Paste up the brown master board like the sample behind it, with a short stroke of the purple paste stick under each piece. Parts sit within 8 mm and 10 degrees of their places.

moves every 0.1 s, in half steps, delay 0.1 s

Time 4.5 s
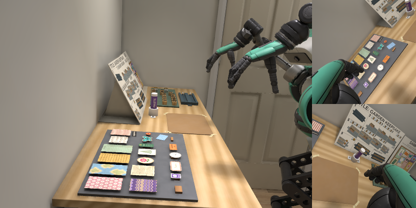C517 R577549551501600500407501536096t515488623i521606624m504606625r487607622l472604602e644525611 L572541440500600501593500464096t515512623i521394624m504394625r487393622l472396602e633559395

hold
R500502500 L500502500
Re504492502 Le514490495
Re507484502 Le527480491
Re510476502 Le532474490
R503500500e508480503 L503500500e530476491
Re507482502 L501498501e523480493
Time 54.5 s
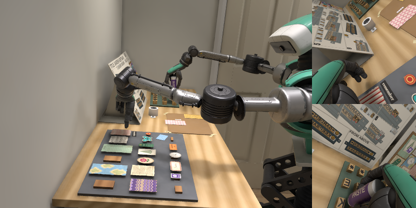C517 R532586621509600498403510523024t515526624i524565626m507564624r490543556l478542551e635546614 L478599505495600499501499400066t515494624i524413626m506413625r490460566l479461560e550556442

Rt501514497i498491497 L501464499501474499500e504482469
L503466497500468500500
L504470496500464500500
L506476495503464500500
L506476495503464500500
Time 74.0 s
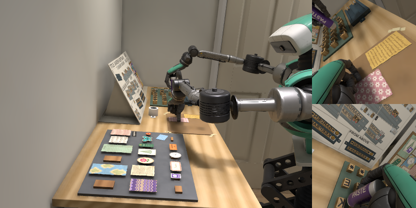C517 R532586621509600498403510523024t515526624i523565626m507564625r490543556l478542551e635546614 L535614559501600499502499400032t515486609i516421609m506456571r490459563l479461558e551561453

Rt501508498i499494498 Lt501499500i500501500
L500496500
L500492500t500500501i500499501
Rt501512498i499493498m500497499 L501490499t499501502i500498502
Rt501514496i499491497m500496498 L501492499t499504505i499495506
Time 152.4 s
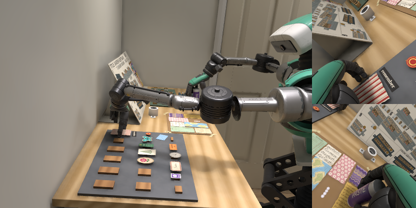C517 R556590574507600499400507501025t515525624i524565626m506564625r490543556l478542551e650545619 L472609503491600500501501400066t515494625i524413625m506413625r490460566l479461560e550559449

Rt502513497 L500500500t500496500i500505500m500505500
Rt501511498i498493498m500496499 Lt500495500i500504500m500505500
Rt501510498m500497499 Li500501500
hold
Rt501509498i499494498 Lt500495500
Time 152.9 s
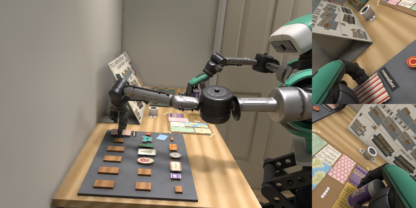C517 R556590574507600500400507501024t515525625i523565626m507564625r490543556l478542551e650545619 L472609503491600501501501400057t515492624i524418625m506421625r490460566l479461560e550559449

Rm500498499 Lt500499500
Rt501508498 Lr500500499l500500499
Rt501509498 L500498500
Rt501511498i499493498m500497499 Lt500498500
Rt501513497i499492498m500496499 Li500501500r500500499
Rt502514497m500495499 Lm500501500
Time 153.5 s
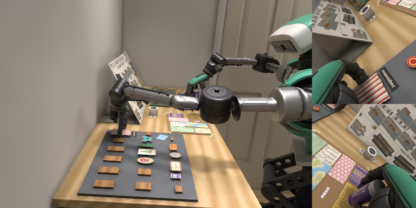C517 R556590574507600499400507501024t515525624i524565625m507564625r490543556l478542551e650545619 L472609503491600501500501400057t515492624i524418625m506421626r490460565l479461559e550559449

L501498499i500501500m500502500
Rt501512497 L501494499
Rt501511497m500496498 L500492500i500501500
Rt501510498i499493498m500497498 L500486500
Rt501509498 L503480500
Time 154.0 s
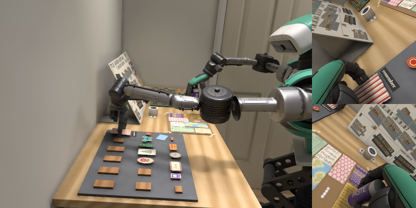C517 R556590574507600500400507501024t515526624i524565626m507564625r490543556l478542551e650545619 L472608503491600501501501400056t515491624i524419625m506421626r490460564l479461559e550559449

L501474499
Rt501511497 L500472500
Rt501513497i499492498m500496499 L500478500
L501486499
Rt501514497m499495499 L501492499
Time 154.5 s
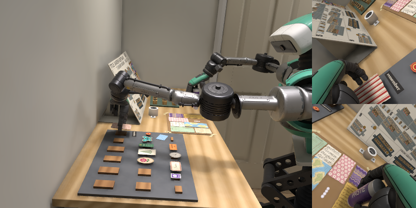C517 R556590574507600500400507501024t515526624i524565625m507564625r490543556l478542551e650545619 L472602503491600501500501400056t515491624i524420625m506421626r490460564l479461559e550556448

hold
Rt501513497
Rt501512497
R500498500t501510498i498493498m500497498
R498498504t501509498 L504494502
R492496510t501508498m500497499 L508488506
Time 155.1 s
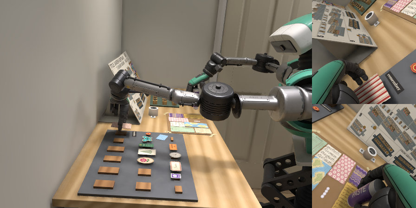C517 R556590574507600500400507501024t515526624i524566626m506564625r490543556l478542551e650545619 L473601503491600501500501400056t515491624i524420625m506421626r490460564l479461559e550556448

R486492518t501510498i499493498 L519488512
R482490525499502501500t501512497i499492498m500496499 L533492521
R476490533499504501500t502513497 L548496529e502506452
R471488540499506501500 L561496537
R471486540499506501500 L572496543500500500500
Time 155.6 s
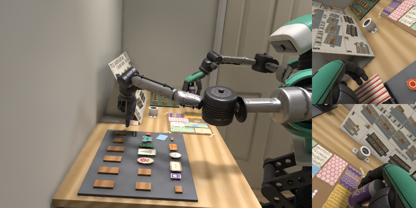C517 R551588581507600499400507503024t515526624i524565626m506564625r490543556l478542551e649545619 L481599509491600501500501400056t515491624i524420625m506421626r490460564l479461559e551557440

R474488534499506501500 L580498549
R480490529t501512498 L585498555
R485492522 L589500557e502498485
R489494515 L591502558499500499500e500494494
R494496508t501510498i499493498m500497499 L589500557e500494500
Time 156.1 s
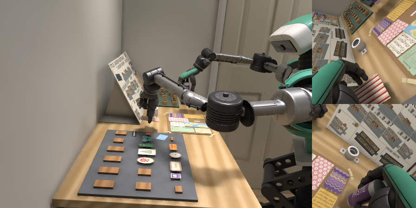C517 R545586589506600497400507506024t515526625i524565626m506564625r490543556l478542551e646544618 L505599525491600500501500400056t515491624i524420625m506421626r490460564l479461559e552558431

Rt500508498i499494498m501498499 L591498558
Rt500506498 L589498557
Rt500505499i499495499m500499500r500500501l500499501 L589500557
Rt501507499r500499501 L588500558
Rt501512498i499494499m500497499 L588500558e494490532
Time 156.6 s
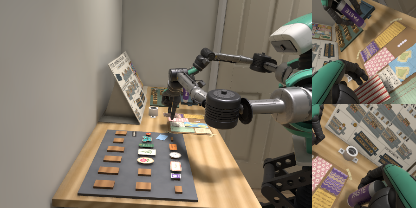C517 R545586589506600497400506506025t515525625i523565626m506564625r490543557l478541552e646544618 L529599541492600500500500400056t515491624i524420625m506421626r490460564l479461559e551557435

Rt502514497i499492498m500495498 L587502556
Rt501511497i499493498m500496498r499501499l501501499 L580504552
R500498500t501508498m500497499 L573508547
Rt501507498i499494498m500498499 L565512541
L556516535
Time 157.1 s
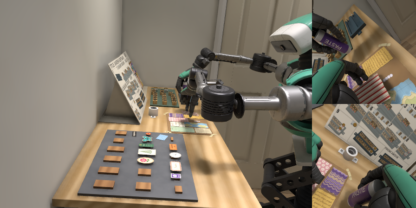C517 R545586590506600498400506506025t515525625i523565625m506564625r489543557l478542551e646544618 L550601554492600500500500400056t515491624i524420625m506421626r490460564l479461559e550557446

Rt501510498 L545522529501500501500
Rt501513497i499493498m500496499 L534526520
Rt502516496i499491498m500495498 L519528512
Rm500494498 L507528505e500504506
Rr500500499 L501522501e500502503
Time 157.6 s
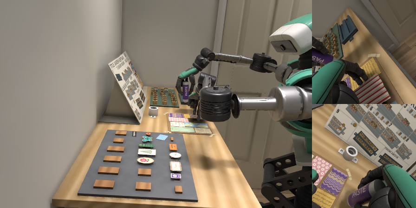C517 R545586590506600497400506506024t515526624i524565626m506564625r489543557l478542551e646544618 L558607559491600500500500400056t515491624i524420625m506421626r490460564l479461559e551559451

Rt501514496m500495498 L500514500
Rt501513497
Rt501512498i499492498m500496499
hold
Rt502511498i499493498
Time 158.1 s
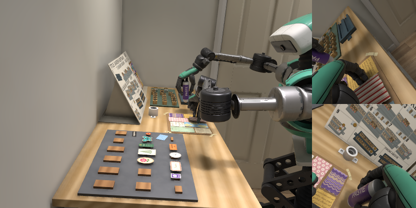C517 R545586589506600498400506506024t515526625i524565626m507564625r490543556l478542551e646544618 L558609559491600501500501400056t515491624i524420625m506421626r490460564l479461559e551559451

Rt502509498i499494498m500497499
Rt501506498i499495498m500498499 L500502497t500499500m500501500
Rt501505499i499496499m500499500r500500501l500499501 L500500497t500501500i500499500m500499500
Rt501505499r500499502l500499502 L501498499t500502500i500498500m500498500
Rt501510498i499495499m500498499 L500496500t500503500i500498500m500497500
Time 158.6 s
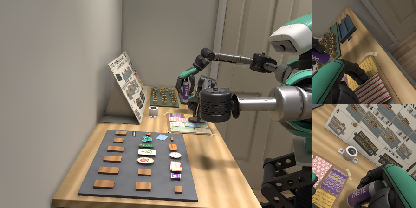C517 R545586590506600497400506506025t515525624i524565625m507564625r490543557l478541552e646544618 L558609559491600501500501400057t515492624i524419625m506421626r490460564l479461559e551559451

Rt501513497i499493498m500496498l501500500 L500488500t500503500i500497500m500497500
Rr500501499 L499480499t500505500i500493500m500491500r500500501
Ri499492498m500495498r500501498l500501499 L499468496t500502500l500500501
Rl500501499 L495458488500498500500m500495499
L484456471500492500500t500499500r500500501
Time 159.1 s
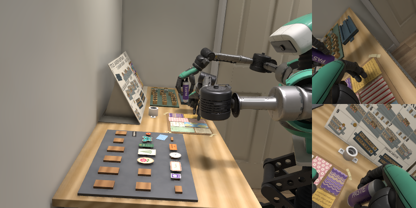C517 R545586590506600497400506506024t515526624i524565625m507564625r490543557l478542552e646544618 L557604559491600500500500400070t515496624i524412625m506411626r490460565l479461559e550558451

L473460452500486500500
L461470433499478499500
L454480423500470497500e506484427
L455488424501464499500
Rt502511498m499496499 L458492430501462499500
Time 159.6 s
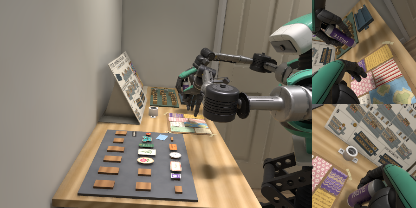C517 R545586589506600497400506506024t515526624i524565626m507564625r490543556l478542551e646544618 L547596541492600499523501403069t515496624i524411625m506411625r490460566l478461559e551553433

L459496434501462499500
L461498436500464500500
Ri498493498 L463500439500464500500
Rt501510498m500497499 L466500442500462497500
R500498492t501509498i499494498 L467500443500462497500e514494462
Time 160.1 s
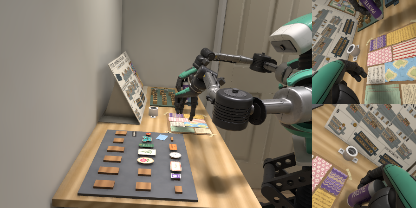C517 R545586589506600497400506506024t515525625i524565626m506564625r490543556l478542551e646544618 L537595524494600498555501417069t515496624i524411625m506411625r490460566l478461559e555553419

R498500483t501508498m500498499 L466500445501464499500e516492464
R496500471 L466498445500464500500
R495500459t501509498i499494499 L466498445501462499500
R494502443t501512498i499493499m500497499 L467498443501462499500
R491502430500498500500t501515497i498492498m500495499 L466500442500464500500
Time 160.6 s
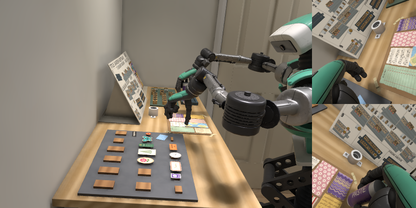C517 R543586580506600498400506506024t515525624i524565626m506564625r490543556l478542551e642544617 L527595509497600498581501441069t515496624i524411625m506411625r490460566l478461559e560553410

R488502416t501514497 L465500440500464500500
R487504406499496499500t501511498m500496499e450486475 L465500440501462499500
R486504399t501508498i499493498m500497499 L463498439501462499500
R486502399499496501500t501506499i499495499m500498499 L462498435501464499500
R488506403t501505499i500496499m500499499r500499502l501499501 L458500430501464499500
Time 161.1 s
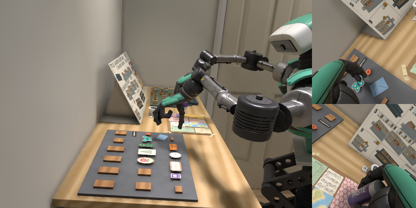C517 R540587558507600497400507503024t515525625i523565626m506564625r490543556l478542551e631541611 L519595494498600498595501468069t515496624i524411625m506411625r490460566l478461559e563553405

R487508412500498500500t500505499r500499503l501499502 L454500426501464499500
R488510422500498500500t500504499i500496499r500499504l501498503 L450500418499466499500e521494473
R492510429l500499503 L450502416499470499500e522492474
R493512439500498500500t501507499 L455504424500482500500
R494514449t501510498i499495499 L462506435
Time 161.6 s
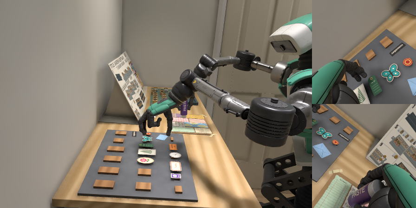C517 R537590536507600497400507501025t515524625i524565626m506564625r490541560l479540555e618541601 L506596473501600498600499498069t515496624i524411625m506411625r490460566l478461559e569552397

R496524460t501511497i499494498m500497499r500501498l500501498 L468512448
R496524474t501510498 L478514464500500500500
R498524489499500501500t501508498r500501497 L488516481
R500520497t501511498i499493498m500496499l500501498 L497514494
R501516501t501513497i498492498r500501498 L501508499
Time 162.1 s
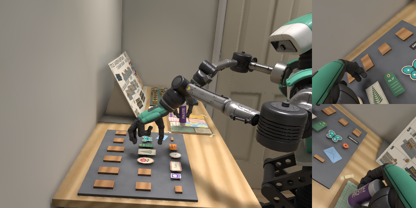C517 R536597529507600497400507501024t515526624i524565625m506564625r490543558l478541553e612543596 L500600462501600498600499499069t515496624i524411625m506411625r490460566l478461559e574553393

R501514501m500495498
R500510500t501512497r500500498 L500500500
R500508500m500496498
R500506500t501511498i499493498
R503504500m500497499l501500499
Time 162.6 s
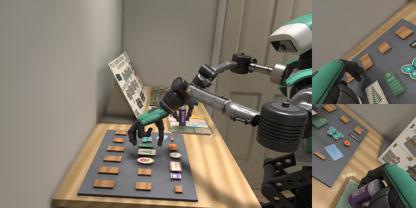C517 R536600529506600497400506501024t515526624i523565626m506564625r490543556l478542551e612545596 L500600462500600498600500499069t515496624i524411625m506411625r490460566l478461559e574553393

hold
hold
R499500499t501510497
R492500500t501509498i499494499 L500504500
R486500499 L499512501
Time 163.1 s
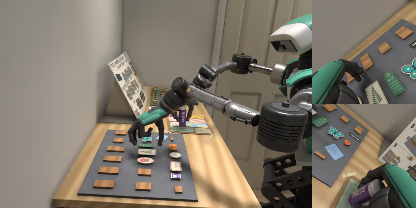C517 R535600529506600497400506501024t515525624i524565626m506564625r490543555l478542551e612545596 L500601462500600498600500499069t515496624i524411625m506411625r490460566l478461559e574553393

R482500501t501512497i499493498 L499522501
R482500501i499492498m500496499 L499530501
R482500501 L500530500500502500500
R483500499 L501526501
R489494499 L501518501
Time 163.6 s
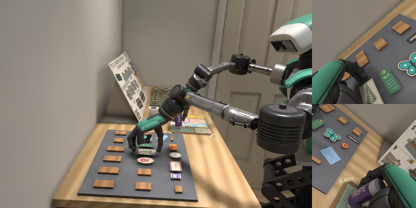C517 R531600529507600497400507501024t515526624i524565626m506564625r490543555l478542551e610545594 L499607463500600498600500498069t515496624i524411625m506411625r490460566l478461559e574554393

R497484503 L500512500
R502470509
R505464517t501510498i499493498 Lt500499500
R505466536
R508470550 Lt500499500
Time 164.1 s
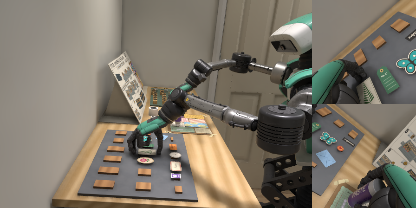C517 R531593533506600497400506501024t515526624i524565626m506564625r490543555l478542551e612543596 L499609463500600499600499498070t515496624i524411625m506411625r490460566l478461559e574555393

R509478554m500497499
R509486546
R506492533t501510498
R502494520 Lt500498500
R500496508
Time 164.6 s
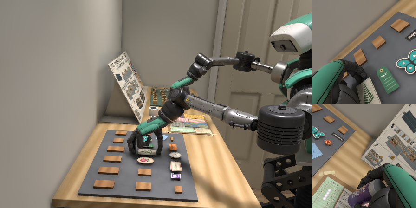C517 R532590543506600497400506501024t515525624i524565626m506564625r490543555l478542551e618542601 L499609463500600498600500498069t515496624i524411625m506411625r490460566l478461559e574555393

R500498503
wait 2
Lt500494500i500506500m500505500
L500500500
hold
Lt500495500i500506500m500505500
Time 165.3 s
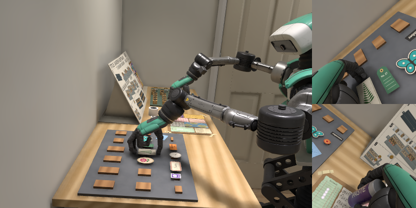C517 R532590544506600497400506501024t515525624i524565626m506564625r490543555l478542551e618542602 L499609463500600498600499498062t515493624i524415625m506415625r490460566l478461559e574555393

Lt500495500
Lt500495500
Lt500498500i500501500m500499500
Lm500499500r500500499l500500499
L501498499
hold
L500498500
Lm500501500r500500499
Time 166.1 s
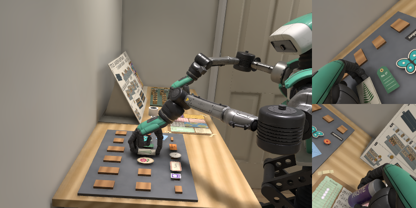C517 R532590544506600497400506501024t515525624i524565626m506564625r490543555l478542551e618542602 L500609463500600498600499498058t515491624i524418625m506417625r490460565l478461559e574555393

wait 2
L500496500
Rt502509498 L500492500
L500486500
L503480500
L503474500
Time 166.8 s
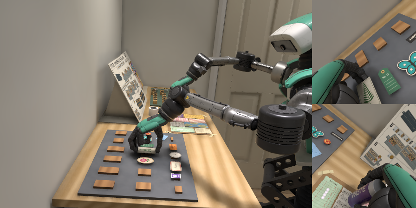C517 R532590544506600497400506501024t515525624i524565626m506564625r490543555l478542551e618542602 L499607463500600498600500498058t515491624i524418625m506418625r490460564l478461559e574555393

L501474499
Rt501510498 L500478500
L500484500
hold
hold
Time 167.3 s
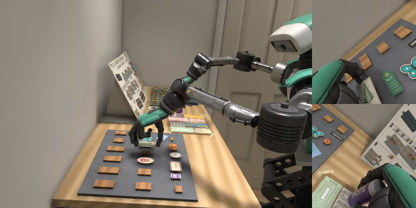C517 R532590544506600497400506501024t515525624i524565626m506564625r490543555l478542551e618542602 L500601463500600498600500498058t515491624i524418625m506418625r490460564l478461559e574554393

hold
R503498506 L501494501
R505498514 L505490506
R507496526e514496512 L512490519
R511496536e522494518 L518492532e487494512
R515496552500502500500 L525494545
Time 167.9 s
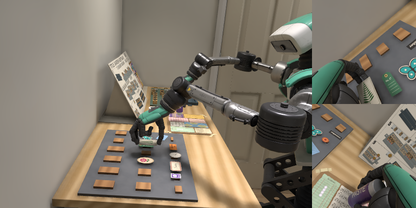C517 R533589548506600497400506501024t515525624i524565626m506564625r490543555l478542551e621542605 L501600465500600498600500498058t515491624i524418625m506418625r490460564l478461559e572553394

R515494564 L531494555500498500500
R521494576501504499500 L538498568500496500500
R521492586501506499500 L543498577500496500500
R523492590501506499500 L546498583500496500500
R523492590501506499500 L548498589500494500500t501499500e456498564
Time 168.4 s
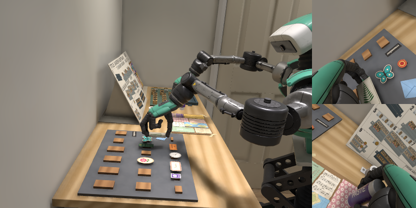C517 R538588567507600498400507504024t515525624i524565626m506564625r490543555l478542551e634543613 L511599483500600499600500501058t515491624i524418625m506418625r490460564l478461559e564554404

R520494582 L550498590500494500500e455496576
R518494573500504500500 L550498590500494500500e458498582
R517494563 L550502587500494500500e463504585
R513492553503502500500 L547502584500494500500t500498500e469504588
R511494542 L544504579500496500500e476502584
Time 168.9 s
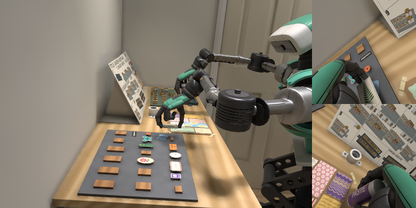C517 R543586587507600497401507508024t515525624i524565626m506564625r490543555l478542551e644544618 L524599507500600498600500507058t516491624i524418625m506418625r490460564l478461559e553554426

R510498532t500509498 L541508571500496500500e482504578
R506496522 L535510565
R505498514 L530516557500498500500
L525522542t499499500
L518528529
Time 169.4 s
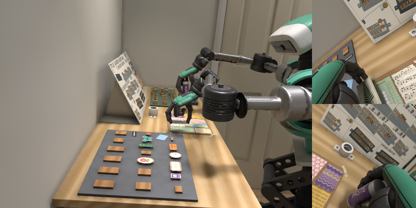C517 R545586594507600499401507508024t515525624i524565626m506564625r490543555l478542551e647545619 L533602524500600498600500510058t516491624i524418625m506418625r490460564l478461559e550555442

L509528516
L504526507
R500498500 L501520501t500498500
L500514500
hold
